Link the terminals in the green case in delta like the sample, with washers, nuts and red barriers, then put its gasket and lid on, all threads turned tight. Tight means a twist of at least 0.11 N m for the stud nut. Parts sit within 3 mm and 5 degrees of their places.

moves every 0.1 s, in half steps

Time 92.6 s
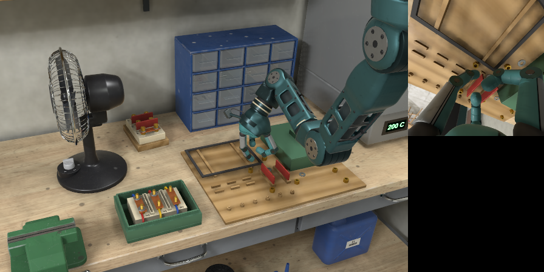C531 R539689532500600500589500546010t500500653i517510612m483510613e576643479

R498512500
R498516500
R500514500
R500514498
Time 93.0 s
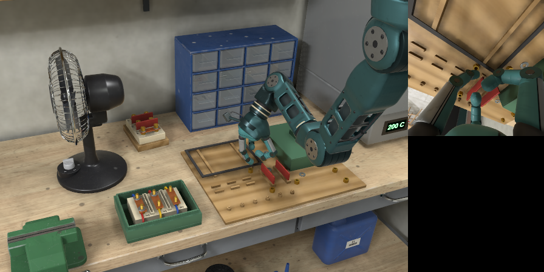C531 R538692532500600500589500546010t500500653i517510612m483510613e576643478

R500512498
R500512500
R500512502
R500512500
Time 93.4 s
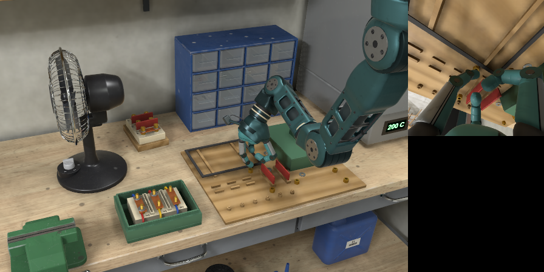C531 R538694532500600500589500546010t500500653i517510612m483510613e576644478

R500512500
R500512500
R500510498
R499506492
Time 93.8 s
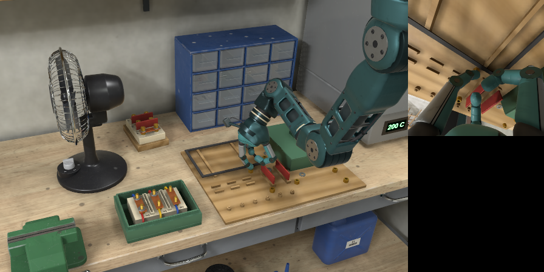C531 R538696532500600500589500546010t500501652i517510612m483510613e576644478

R501504484
R502504478
R502504476
R502504478t500497501
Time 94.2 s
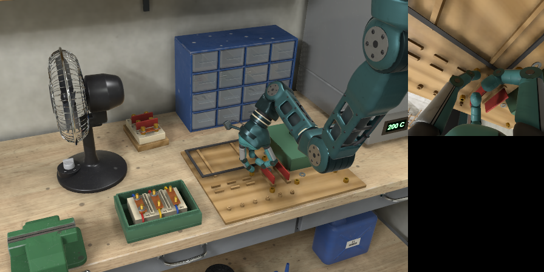C531 R539697528500600500589500546011t500502651i517510612m483510613e577645474

R501502482t500497502
R500492488t500496502
R499482494
R500472498
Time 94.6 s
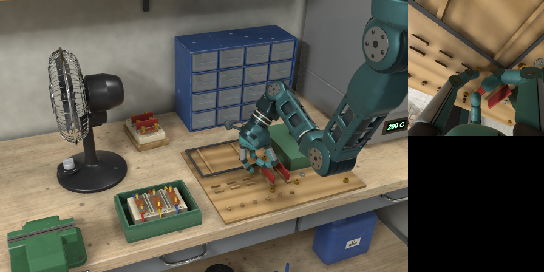C531 R539694526500600500589500546010t500499653i517510612m483510613e577646472

R500466500t500501500
R500470500
R500480500
hold
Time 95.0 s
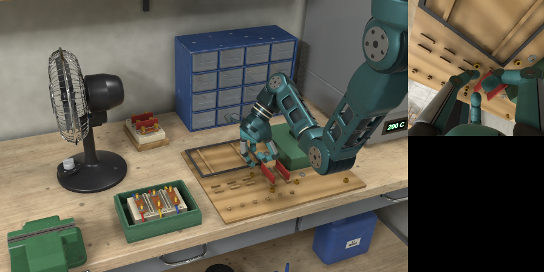C531 R539689526500600500589500546010t500500653i517510612m483510613e577646473

hold
hold
R500498500
hold
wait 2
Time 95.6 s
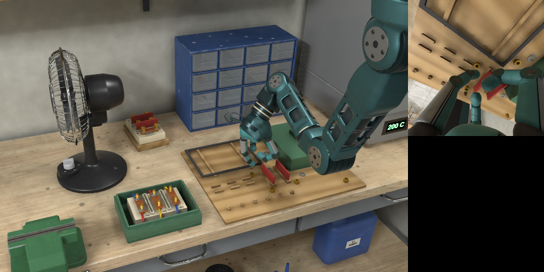C531 R539689526500600500589500546010t500500653i517510612m483510613e577646473

R500488502
R503474505500504500500
R521456522500512500500
R541450544500522500500
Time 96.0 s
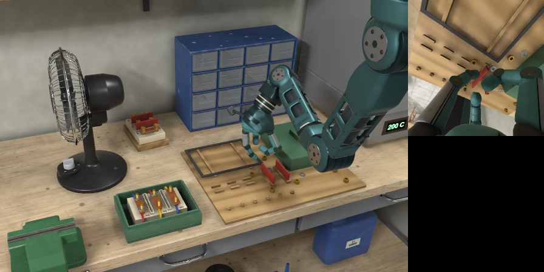C531 R541682529500600500591500541010t500500653i517510612m483510613e577645475

R561460568500530500500
R577478581500532498500
R582488588500534498500
R582492588500534500500
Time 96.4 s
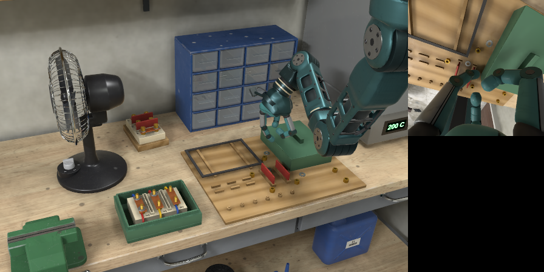C531 R557678545500600500598500518010t500500653i517510612m483510613e581641485

R575492580500530500500
R567494571500526498500
R553498558502522498500
R541504544502516500500
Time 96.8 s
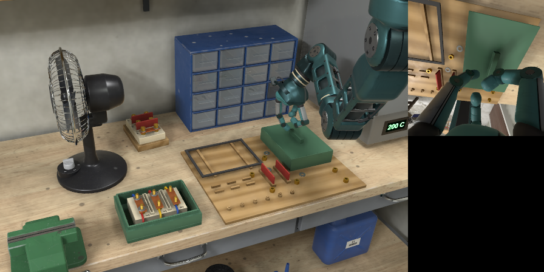C531 R570677559500600500600500501010t500500653i517510612m483510613e587635494

R526508527
R512510514
R503508505500500498500
hold
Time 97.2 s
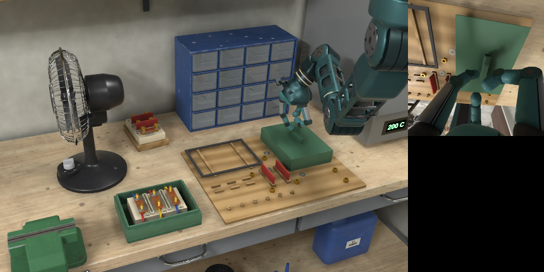C531 R572679562500600500600500499010t500500653i517510612m483510613e589634497

hold
hold
hold
R500508498
R502516498
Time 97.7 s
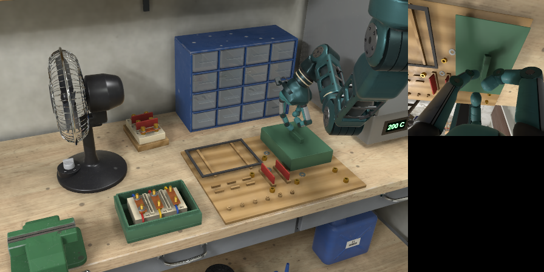C531 R572679561500600500600500499010t500500653i517510612m483510613e588634496

R502520498
R502518500
R502518500
R502518500
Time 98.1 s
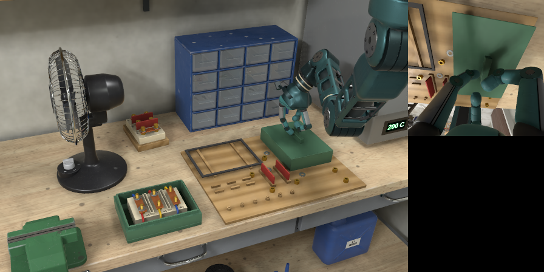C531 R573683561500600500600500499010t500500653i517510612m483510613e589634496

R500518500
R500516500
R504512503
R509504506
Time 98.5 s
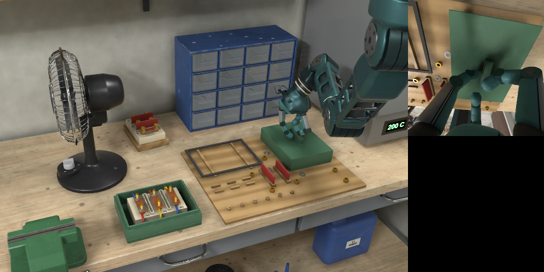C531 R573686562500600500600500499010t500500653i517510612m483510613e589634496

R514500511
R518500511
R524498514
R529498519
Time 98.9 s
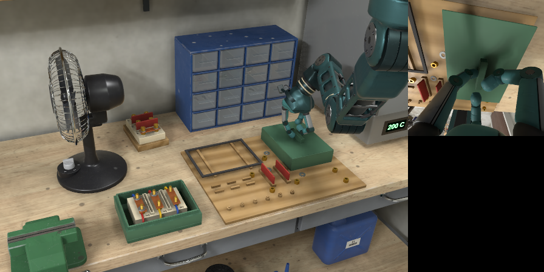C531 R576686564500600500600500499011t500497654i517510612m483510613e590633498

R533500522t500504498
R533500522t500505497
R533500520
R529500519t500505497
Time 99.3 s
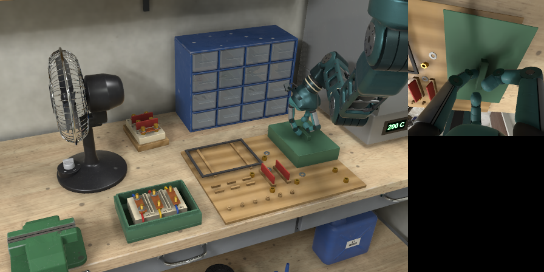C531 R582686568500600499600500499011t500498653i517510612m483510613e593629502

R525500517
R518496511
R509490506
R502480502t500504497
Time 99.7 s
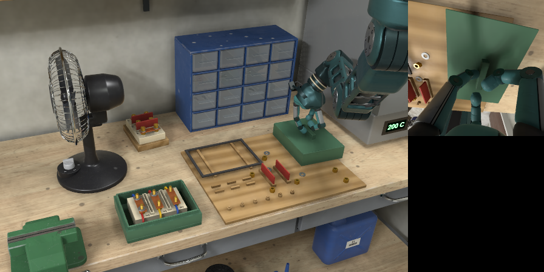C531 R586686570500600500600500499010t500499653i517510612m483510613e595627504

R496470499
R494466497t500503498
R494474497t500499501
R494482497t500498502
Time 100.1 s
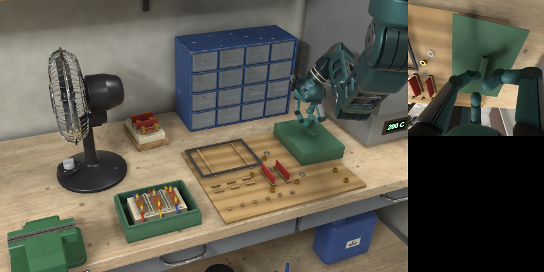C531 R585680570500600500600500499011t500503650i517510612m483510613e595627504

Rt500498502
R498498500
hold
Rt500499500
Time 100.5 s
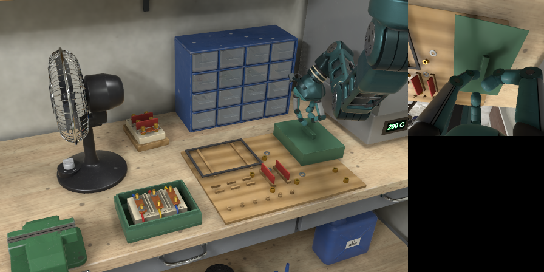C531 R585679569500600500600500499009t500500652i517510612m483510613e594627504

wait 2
R492496490
R479492478498502498500
R459494456495502495500
R442496439493504493500
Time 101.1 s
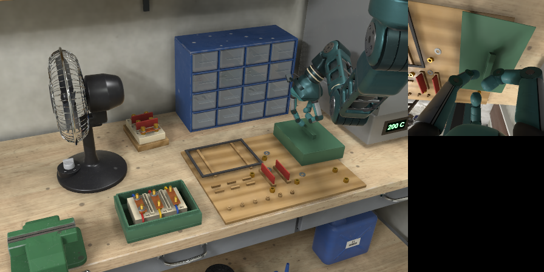C531 R581678565502600499600498498010t500500652i517510612m483510613e592630501

R426498422492504490500
R420500415492504490500
R416502410490504490500
R420508413490506490500
